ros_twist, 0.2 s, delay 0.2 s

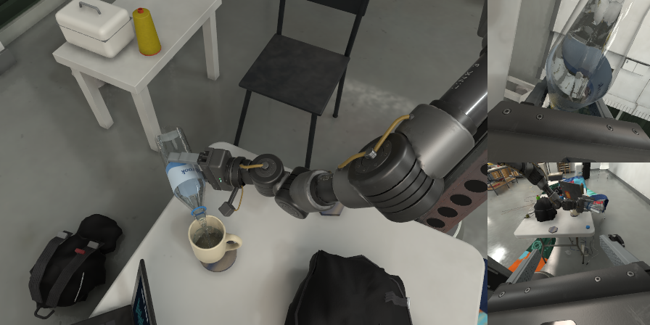R 465 -61 362, -9 92 -37, 98 14 12, 110. L 598 577 133, 96 21 -20, 18 12 98, 63. Camera 270 911 826, 24 -49 -84, -89 -45 1

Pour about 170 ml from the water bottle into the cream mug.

right_twist: {linear: {x: 0.000, y: 0.000, z: 0.000}, angular: {x: 0.00, y: 0.00, z: 0.00}}
right_gripper: {position: 0.110}
left_twist: {linear: {x: 0.000, y: 0.000, z: 0.000}, angular: {x: 0.00, y: 0.00, z: 0.00}}
left_gripper: {position: 0.058}
